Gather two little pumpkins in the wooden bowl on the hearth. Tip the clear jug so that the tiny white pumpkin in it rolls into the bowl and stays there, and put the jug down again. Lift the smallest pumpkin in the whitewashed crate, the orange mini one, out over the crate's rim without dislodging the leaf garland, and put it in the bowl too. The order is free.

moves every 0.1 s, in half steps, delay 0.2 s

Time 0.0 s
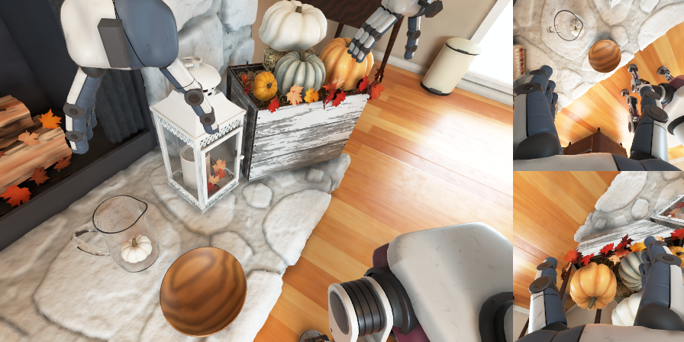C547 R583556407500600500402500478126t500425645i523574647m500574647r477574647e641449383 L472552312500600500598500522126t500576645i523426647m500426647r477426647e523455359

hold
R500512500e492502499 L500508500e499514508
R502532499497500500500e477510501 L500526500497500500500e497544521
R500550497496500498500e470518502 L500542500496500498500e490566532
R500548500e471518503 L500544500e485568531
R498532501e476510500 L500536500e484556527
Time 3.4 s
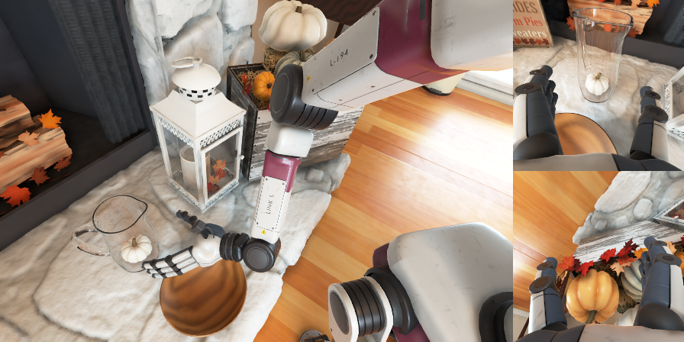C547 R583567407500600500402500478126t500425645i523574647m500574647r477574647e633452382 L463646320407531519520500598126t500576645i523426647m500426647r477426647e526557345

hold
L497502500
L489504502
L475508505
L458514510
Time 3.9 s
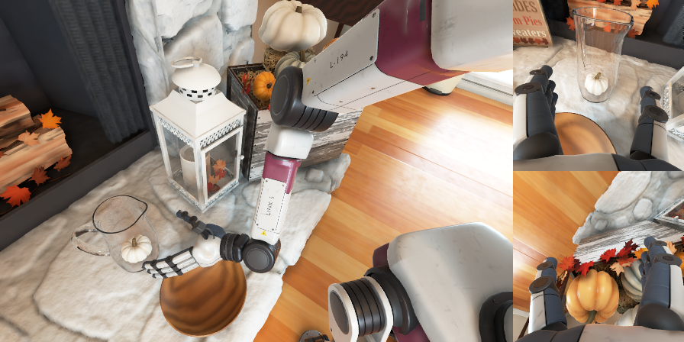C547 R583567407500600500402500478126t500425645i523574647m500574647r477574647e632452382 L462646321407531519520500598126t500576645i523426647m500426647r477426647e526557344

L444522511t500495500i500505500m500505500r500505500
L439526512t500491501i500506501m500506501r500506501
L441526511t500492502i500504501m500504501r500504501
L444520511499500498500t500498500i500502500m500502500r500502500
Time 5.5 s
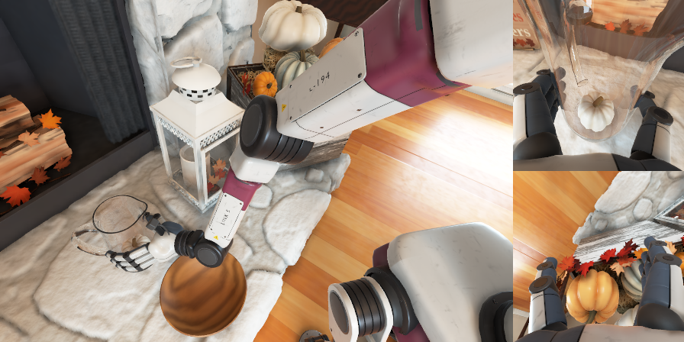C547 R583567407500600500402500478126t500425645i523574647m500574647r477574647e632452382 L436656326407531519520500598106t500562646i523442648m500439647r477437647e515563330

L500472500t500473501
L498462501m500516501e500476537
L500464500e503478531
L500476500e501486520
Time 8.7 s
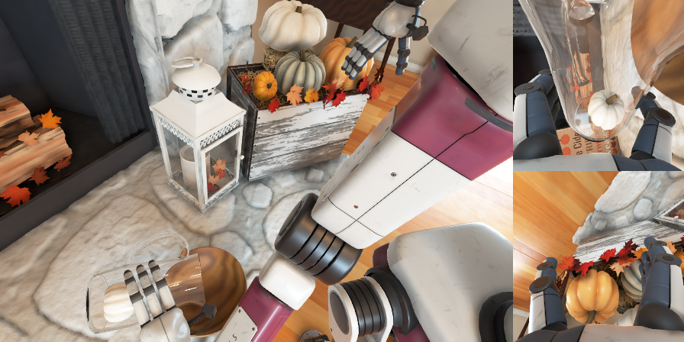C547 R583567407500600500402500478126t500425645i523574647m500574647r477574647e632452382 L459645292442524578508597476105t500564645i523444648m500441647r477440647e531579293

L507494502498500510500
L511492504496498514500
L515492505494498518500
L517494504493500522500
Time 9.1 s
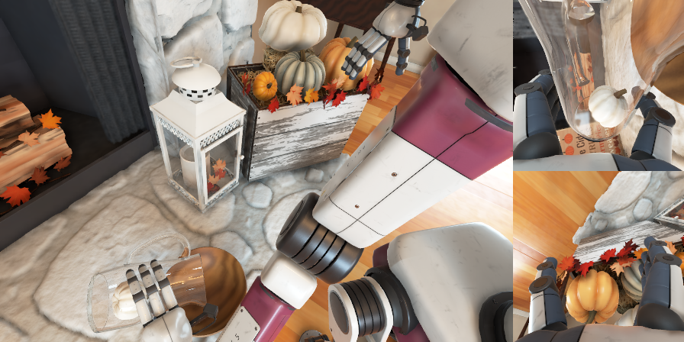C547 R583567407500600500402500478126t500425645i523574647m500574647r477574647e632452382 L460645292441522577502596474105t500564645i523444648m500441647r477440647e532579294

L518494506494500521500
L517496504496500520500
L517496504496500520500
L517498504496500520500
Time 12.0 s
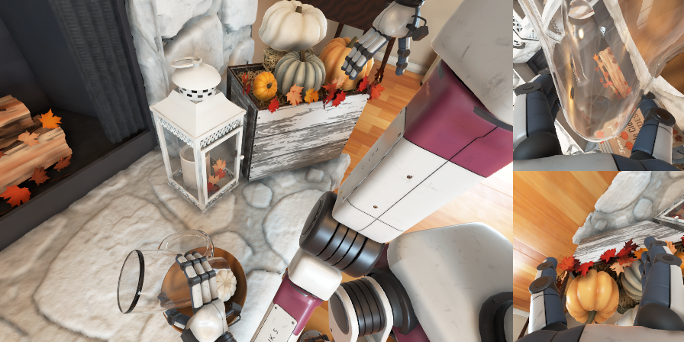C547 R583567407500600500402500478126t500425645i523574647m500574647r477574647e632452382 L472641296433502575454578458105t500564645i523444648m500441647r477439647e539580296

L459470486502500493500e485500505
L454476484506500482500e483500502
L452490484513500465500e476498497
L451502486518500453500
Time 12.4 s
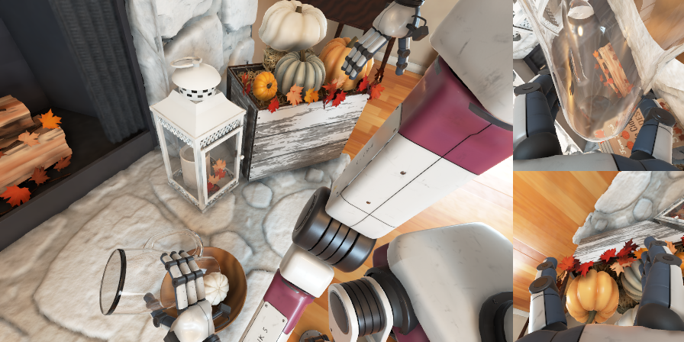C547 R583567407500600500402500478126t500425645i523574647m500574647r477574647e632452382 L465636294434504575458581459105t500563645i523444647m500441647r477439647e536580297

L457506492525496449500
L460506503532488449500
L466502519541480452500
L469498529544474457500
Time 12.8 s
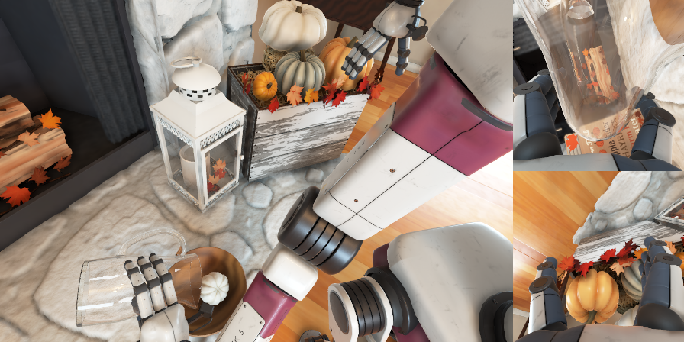C547 R583567407500600500402500478126t500425645i523574647m500574647r477574647e633452382 L454638292435516575495597475105t500563645i523444647m500441647r477439647e530578297

L472498538547470460500
L474498541550468460500
L476500542551468461500
L477502544550468463500
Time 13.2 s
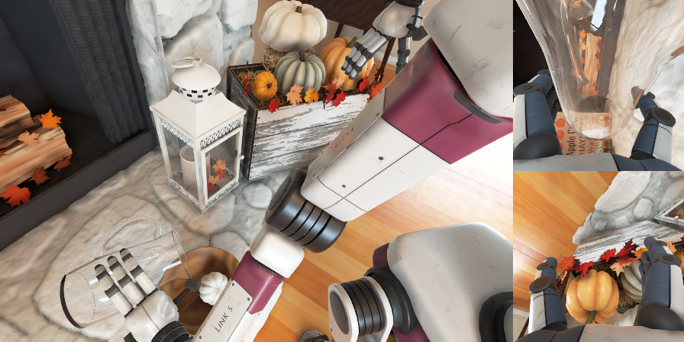C547 R583567407500600500402500478126t500425645i523574647m500574647r477574647e632452382 L448638298426514566525597507105t500563645i523444647m500441647r477439647e526576308

L478504545548466464500e492478565
L481504545549466465500
L484506548551466467500
L484508548551464467500
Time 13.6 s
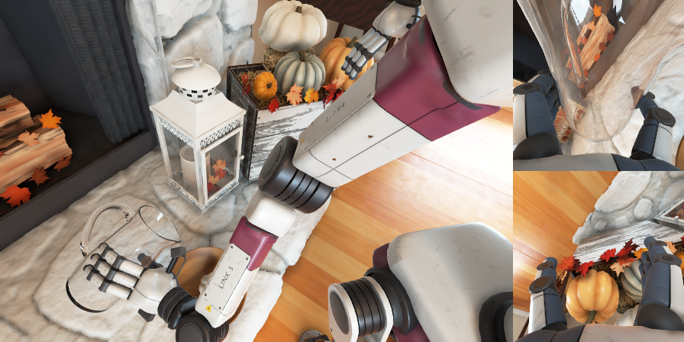C547 R583567407500600500402500478126t500425645i523574647m500574647r477574647e632452382 L442640307416515551543575549105t500563645i523444647m500441647r477439647e523571321

L486510549552464468500
L486512549551464470500
L488514547549466471500
L491518545546468474500
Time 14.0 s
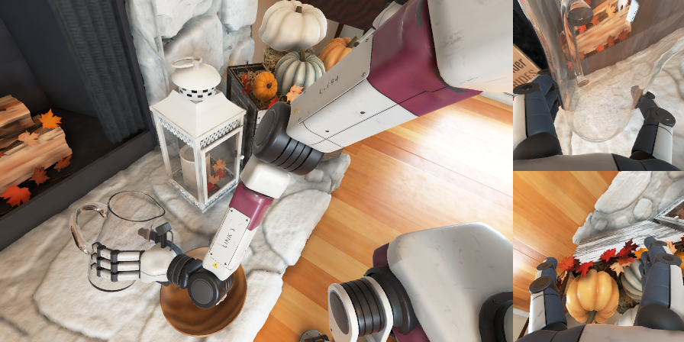C547 R583567407500600500402500478126t500425645i523574647m500574647r477574647e632452382 L439642317408520534539538584105t500563645i523443647m500440647r477438647e518563333

L495528534536474477500
L497536521524482485500
L499536511512490492500
L500530503
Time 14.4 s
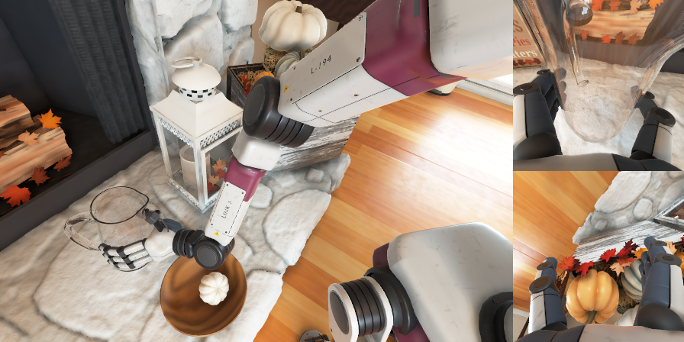C547 R583567407500600500402500478126t500425645i523574647m500574647r477574647e632452382 L437648325407529521522503597105t500562645i523443647m500440647r477438647e514559335

L502520499
L502510499
L501502502
hold
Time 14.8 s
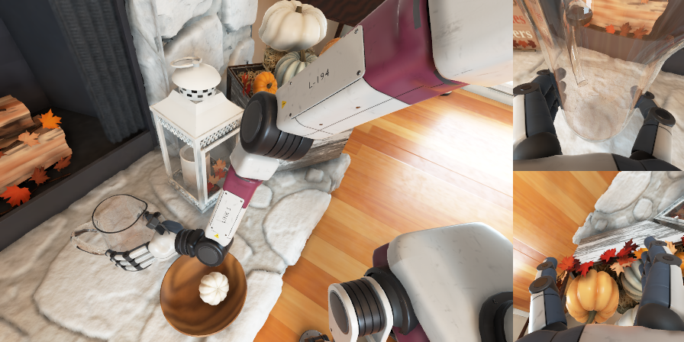C547 R583567407500600500402500478126t500425645i523574647m500574647r477574647e633452382 L437655326407530519520500598105t500562645i523442647m500439647r477438646e515563330

hold
L502500499t500479502i500508501m500511501r500512501
L500498500t500493502i500503501m500504501r500504501
Lt500501500i500499500m500499500r500499500
Lt500502500i500498500m500498500r500498500
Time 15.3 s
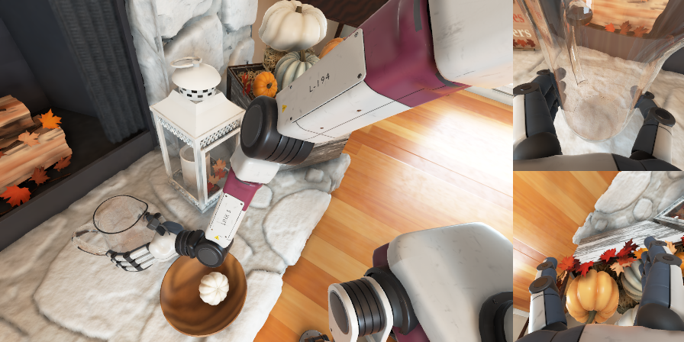C547 R583567407500600500402500478126t500425645i523574647m500574647r477574647e632452382 L436656326407530519520500598105t500562645i523442647m500439647r477437646e515563329

L502498499500500500500t500502500i500497500m500497500r500497500
Lt500503500i500495500m500496500r500496500
Lt500512499i500487499m500490500r500495501
Lt500511500i500488500m500491500r500495501
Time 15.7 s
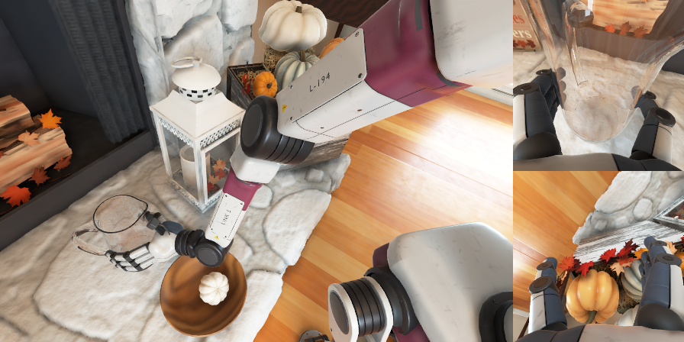C547 R583567407500600500402500478126t500425645i523574647m500574647r477574647e632452382 L437655326407530519520500598113t500566645i523439647m500436647r477434646e515563329

Lt500507500i500491499m500493500r500494500
Lt500502500
Li500499500
hold
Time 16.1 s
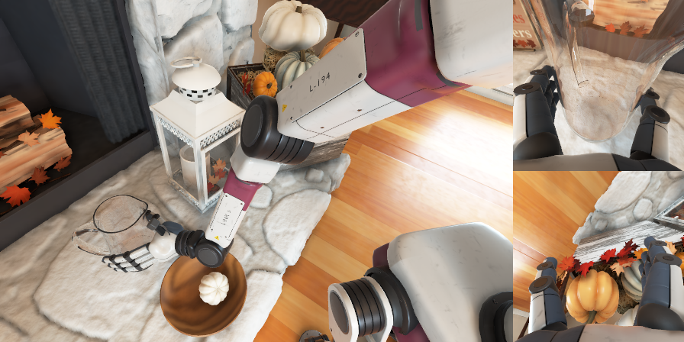C547 R583567407500600500402500478126t500425645i523574647m500574647r477574647e632452382 L437655326407530519520500598126t500576645i523427647m500426647r477427646e515563329

hold
R513500502e515500505 L507496499
R528500508e531500515 L519490497e513494521
R549500511e543494516 L536482493e508496519
R561500513 L550476491e522482547
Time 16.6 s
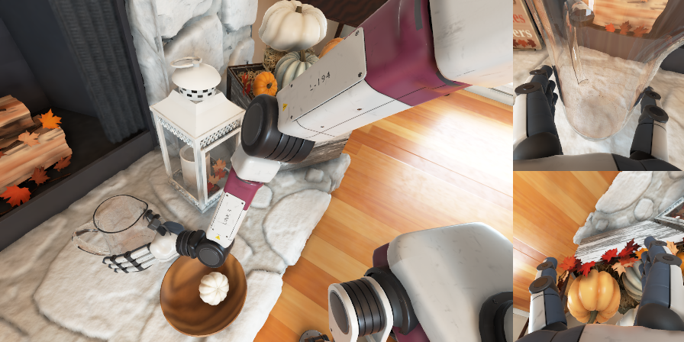C547 R586567408500600500402500478126t500425645i523574647m500574647r477574647e636452383 L439654326407530519520500598126t500576645i523426647m500426647r477426646e516562331

R554496511 L566462491497500500500e532474562
R540502510 L576454490492500499500e533468566
R518498506 L578442502480500501500e537454571
L582434509464500504500t500495500i500504500m500504500r500505500
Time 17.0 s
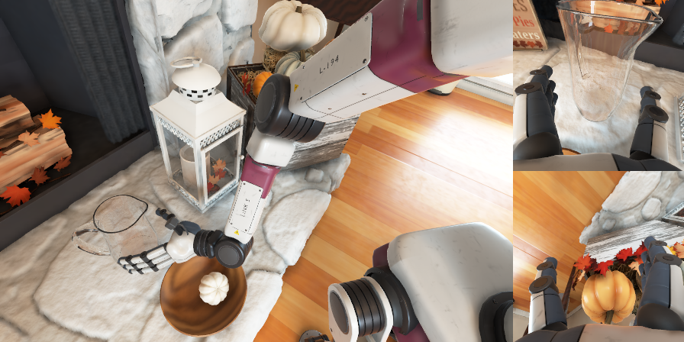C547 R597567411500600500402500478126t500425645i523574647m500574647r477574647e644449385 L452647323407532519520503598126t500576645i523426647m500426647r477426646e522557343

L580428523450500503500t500488500i500512500m500512500r500513500
R500500500 L580424532439502502500t500488500r500512500
L579422537435504501500t500490500i500511500m500510500r500511500
L578422539435506498500t500493500i500511500m500510500r500512500
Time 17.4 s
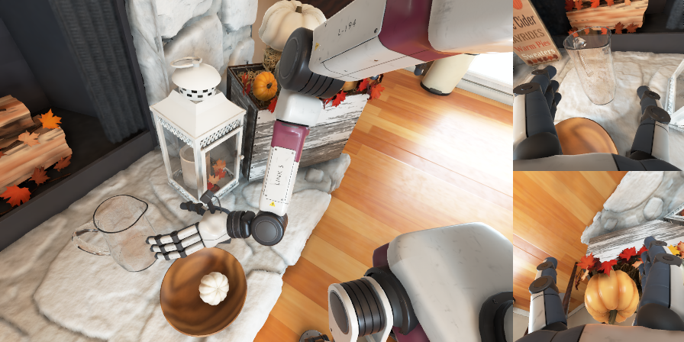C547 R598567411500600500402500478126t500425645i523574647m500574647r477574647e644449385 L470632327407535508522536591113t500566645i523436647m500436647r477437647e532542360

L574420540437508494500t500494500i500511500m500511500r500511500
L573418542437510491500t500494500i500509500m500510500r500505500
L572418547437512488500t500493500i500504500m500503500r500504500
L569418546439514484500t500492500i500502500m500503500e522376526
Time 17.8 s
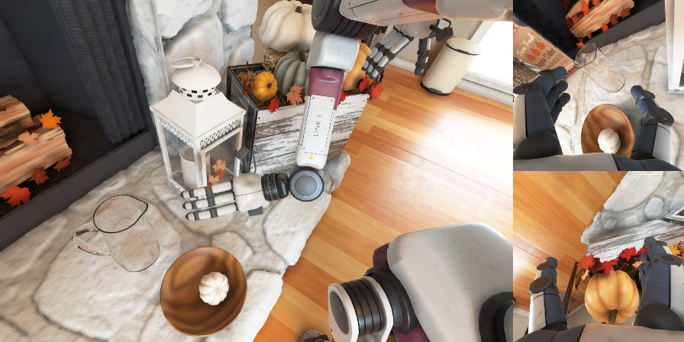C547 R598567411500600500402500478126t500425645i523574647m500574647r477574647e644449385 L486614335409540497529572563094t500559646i523448647m500448647r477448647e542519372

L564418550441518480500t500498500i500503500m500502500r500505500e497370515
L563420554442520476500t500500499i500501499r500501500e493368504
L559420560447522472500t500498500m500499500
L556420565449526468500t500490500i500505500m500505500r500504500
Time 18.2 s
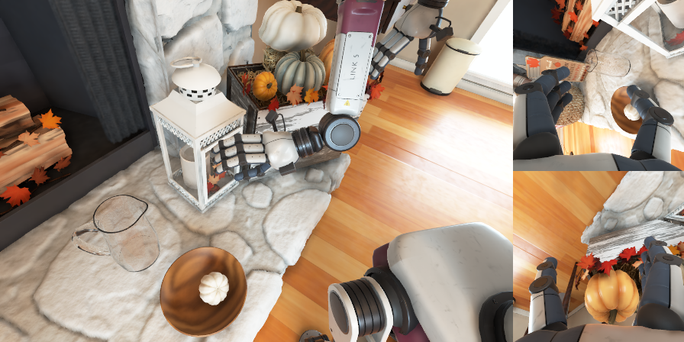C547 R598567411500600500402500478126t500425645i523574647m500574647r477574647e644449385 L500597346414550489547586522087t500555646i523451647m500450647r477452647e544492376

L548424572452530465500t500497500i500499501m500500499r500499500
L542430577456532461500i500499500
L535434583461536457500m500498500
L527440590465540453500m500499500
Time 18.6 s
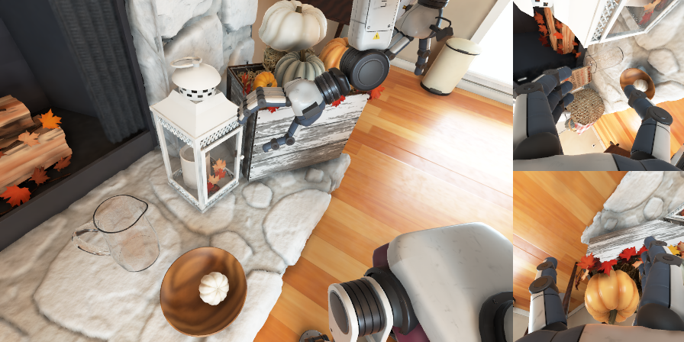C547 R598567411500600500402500478126t500425645i523574647m500574647r477574647e644449385 L511581361426566485567571481081t500550645i523451647m500452646r477452647e539464370

L518450598471542451500
L511458602477542451500
L503468605481544450500
L498478608488548449500
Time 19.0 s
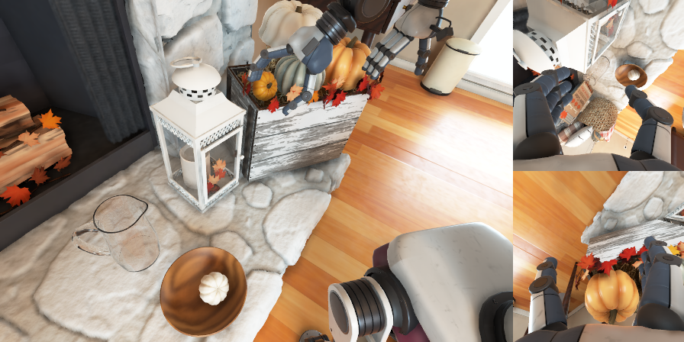C547 R598567411500600500402500478126t500425645i523574647m500574647r477574647e644449385 L517570381449585487575537446083t500551645i523451646m500451647r477451647e520452358

L489490607494548450500
L485496602499546453500
L484502592503544458500
L486504578505538466500
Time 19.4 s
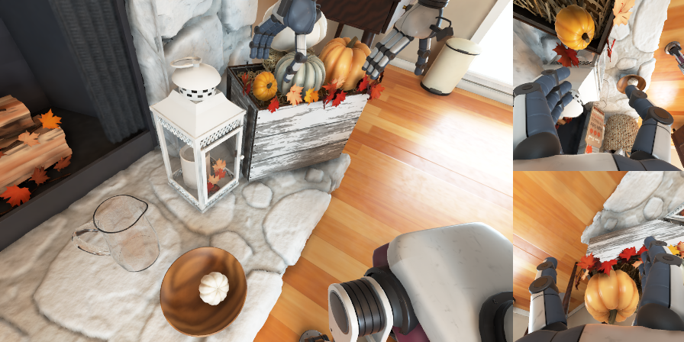C547 R598567411500600500402500478126t500425645i523574647m500574647r477574647e644449385 L516567407484599495557505418083t500551645i523451646m500451647r477451647e501460352

L490506556506528476500
L495506534505516485500
L497504515502508493500
hold
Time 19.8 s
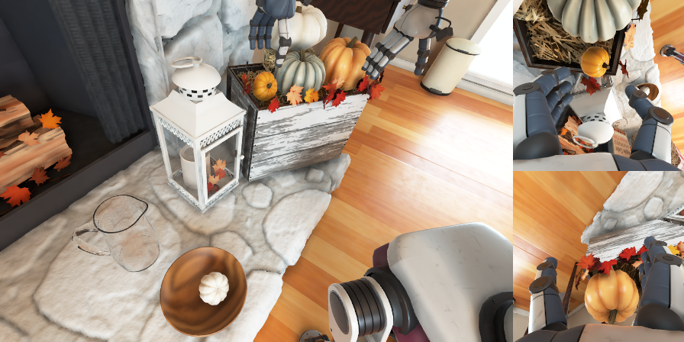C547 R598567411500600500402500478126t500425645i523574647m500574647r477574647e644449385 L514567417499600499542500409083t500551645i523451646m500451647r477451647e494470351

L500502500
hold
L499502498
L500510500
L501522502502500499500
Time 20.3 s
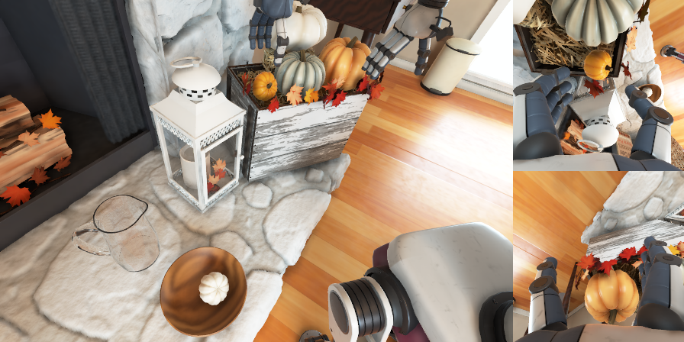C547 R598567411500600500402500478126t500425645i523574647m500574647r477574647e644449385 L514568418500600499541500409083t500551645i523451646m500451647r477451647e494471351

L504540505502502499500
L502554506e511526519
L502560506501502502500
L503560503
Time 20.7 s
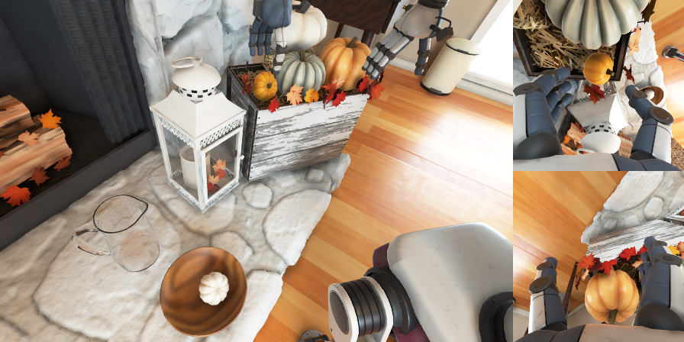C547 R598567411500600500402500478126t500425645i523574647m500574647r477574647e644449385 L515575419500600500541500409083t500551645i523451646m500451647r477451647e495475354

L500554500
L500548500t500495499i500505500m500504500r500504500
L500538500t500494499i500506500m500505500r500505500
L502530499t500495500m500505500
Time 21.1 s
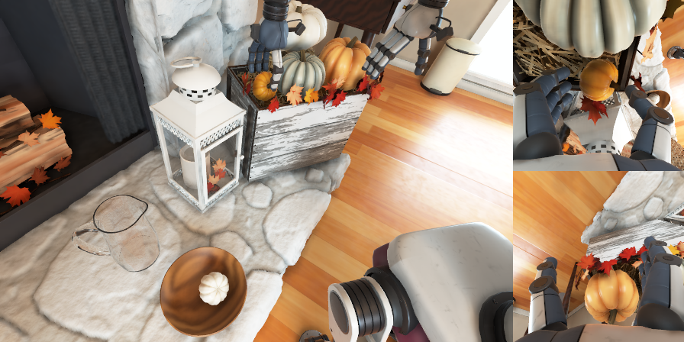C547 R598567411500600500402500478126t500425645i523574647m500574647r477574647e644449385 L515587419500600500540500408082t500551645i523451646m500451647r477451647e497482357

L500520500i500505500m500505500r500505500
L500512500m500504500r500505500
Lt500498500
Lt500497500m500502500r500502500
